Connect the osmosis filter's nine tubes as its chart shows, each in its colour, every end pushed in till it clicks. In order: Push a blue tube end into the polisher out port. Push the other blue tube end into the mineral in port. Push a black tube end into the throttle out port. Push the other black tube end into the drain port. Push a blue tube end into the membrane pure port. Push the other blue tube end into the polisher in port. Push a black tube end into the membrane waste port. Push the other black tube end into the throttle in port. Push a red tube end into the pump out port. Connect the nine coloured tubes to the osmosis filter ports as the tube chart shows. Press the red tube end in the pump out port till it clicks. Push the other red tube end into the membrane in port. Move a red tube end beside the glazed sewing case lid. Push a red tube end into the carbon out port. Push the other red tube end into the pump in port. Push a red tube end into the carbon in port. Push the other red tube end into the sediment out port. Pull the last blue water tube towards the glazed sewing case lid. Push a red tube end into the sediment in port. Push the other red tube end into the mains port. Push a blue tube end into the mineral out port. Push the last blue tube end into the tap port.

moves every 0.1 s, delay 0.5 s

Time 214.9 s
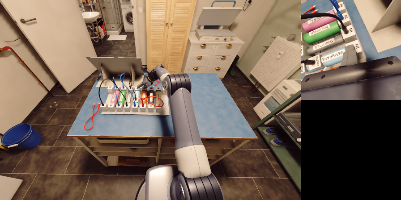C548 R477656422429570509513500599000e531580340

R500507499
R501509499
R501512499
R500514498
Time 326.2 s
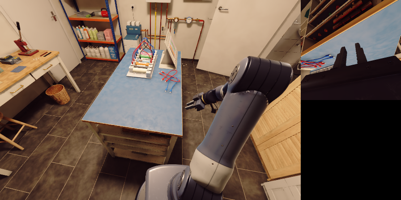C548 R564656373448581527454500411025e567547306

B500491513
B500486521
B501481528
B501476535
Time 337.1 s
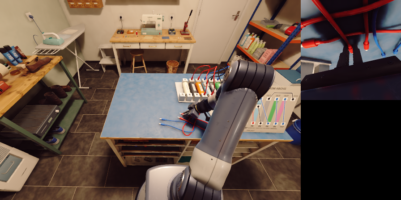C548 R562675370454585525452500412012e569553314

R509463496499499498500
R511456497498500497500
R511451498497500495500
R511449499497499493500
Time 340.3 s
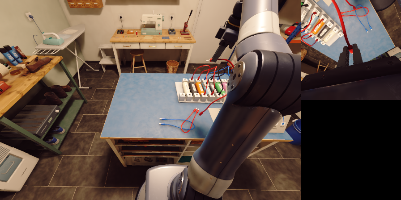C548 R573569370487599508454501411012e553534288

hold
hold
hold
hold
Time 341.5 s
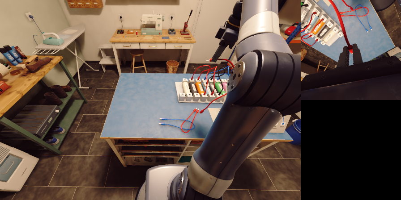C548 R573569370487599508454502411012e553534288

hold
hold
hold
hold
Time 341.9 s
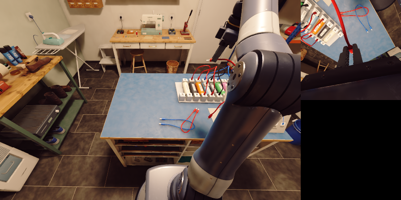C548 R573569370487599508454502411012e553534288

hold
hold
hold
hold
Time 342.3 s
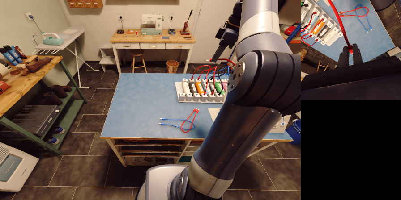C548 R573569370487599508454502411012e553534288

hold
hold
hold
hold
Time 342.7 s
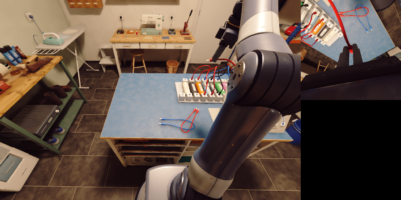C548 R573569370487599508454502411012e553534288

hold
hold
hold
hold
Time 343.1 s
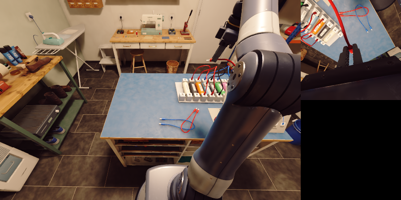C548 R573569370487599508454502411012e553534288

hold
hold
hold
hold
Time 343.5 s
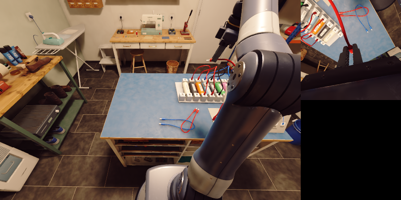C548 R573569370487599508454502411012e553534288

hold
hold
hold
hold
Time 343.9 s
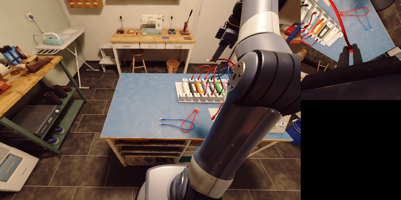C548 R573569370487599508454502411012e553534288

hold
hold
hold
hold
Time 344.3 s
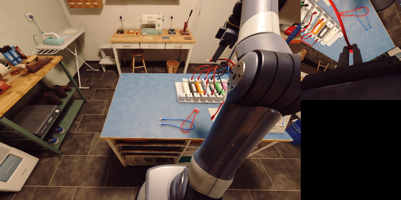C548 R573569370487599508454502411012e553534288

hold
hold
hold
hold
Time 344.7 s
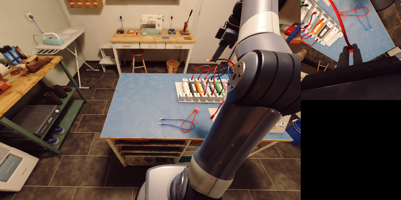C548 R573569370487599508454502411012e553534288

hold
hold
hold
hold
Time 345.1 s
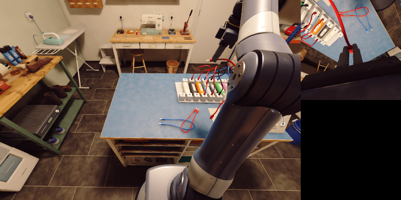C548 R573569370487599508454502411012e553534288

hold
R502501501500499498500
R503502502499498495500
R506505505498496492500
R508507507498495489500
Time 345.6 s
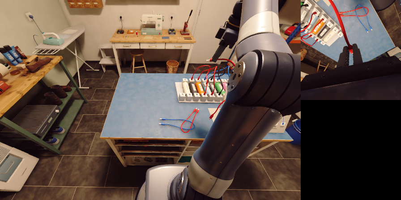C548 R573569370487599508454502411012e553534288

R511510509497494486500
R512510509497493484500
R512510510497492483500
R512509511497492483500
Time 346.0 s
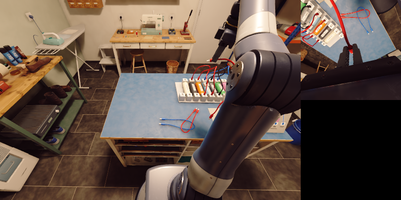C548 R574570371491599507457503410012e553535289

R513509511497492483500
R513509511497492483500
R513509511497492483500
R512509511497493483500
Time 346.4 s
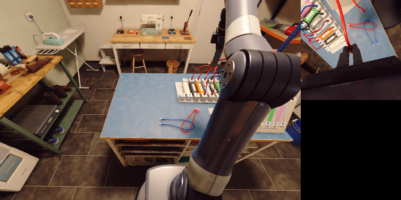C548 R579574375512599503467507406012e552536293

R512508511497493483500
R512507511497492483500
R512507511497492483500
R512508511497492483500
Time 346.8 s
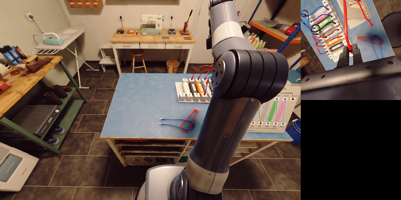C548 R584578380536593502481509402012e549537296

R511508511497492483500
R511506511497493484500
R509505510498493486500
R508505509498494488500
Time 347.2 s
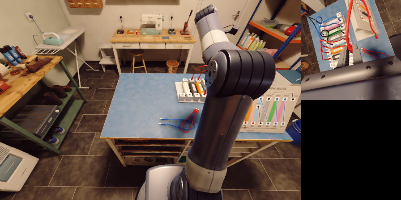C548 R589582386558581503495508400012e547538299

R505503506498496491500
R503502504499497494500
R502500501
hold
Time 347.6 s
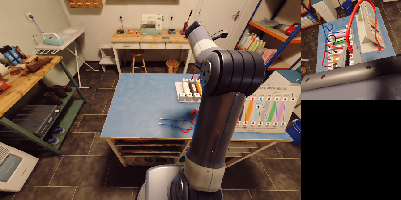C548 R594586391576565508508503400012e545540302

hold
hold
hold
hold
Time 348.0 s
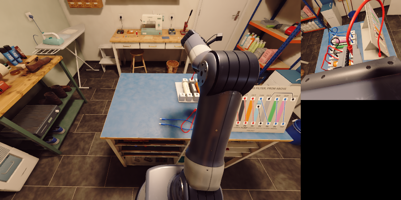C548 R596587394582555511514499401012e544541303

R500500498
hold
hold
R501499499
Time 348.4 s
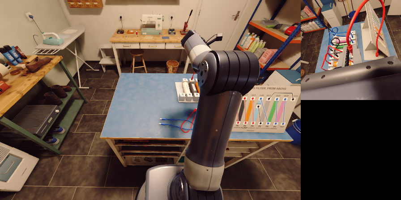C548 R596587394582556511514499401012e544541303

hold
hold
R499500499500502499500
R498500499500504500500
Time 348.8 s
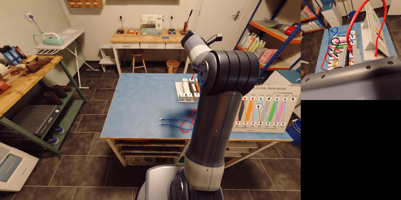C548 R596587394582556511514499401012e544540303

R497501500500508500500
R496502500500511500500
R494503500500514500500
R493503499500516500500
R492503500500517500500
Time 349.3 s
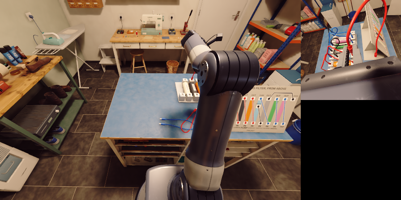C548 R596587394583555510513499401012e544541304

R491503500500517500500
R492504499500515500500
R493503499500513500500
R495502499500509500500
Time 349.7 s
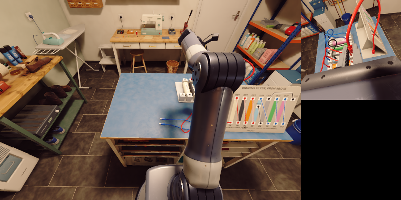C548 R594588394583555498497499400012e544545311

R497501499500506500500
hold
hold
hold
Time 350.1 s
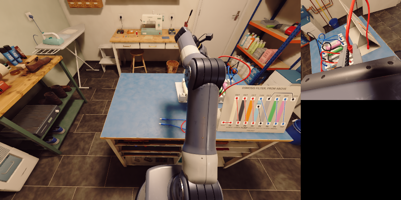C548 R590590394580556477473499404012e543555322

hold
hold
hold
hold
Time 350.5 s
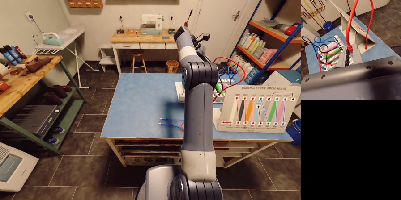C548 R589591394577556470464499407012e543560327

hold
hold
hold
hold
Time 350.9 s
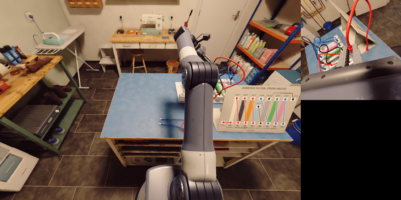C548 R589591394577556470464499407012e543560327

hold
hold
hold
hold
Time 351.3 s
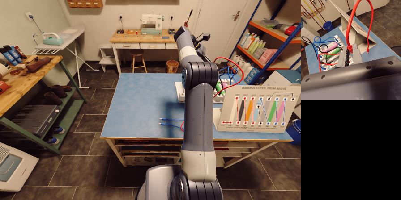C548 R589591394577556470464499407012e543560327

hold
hold
hold
hold
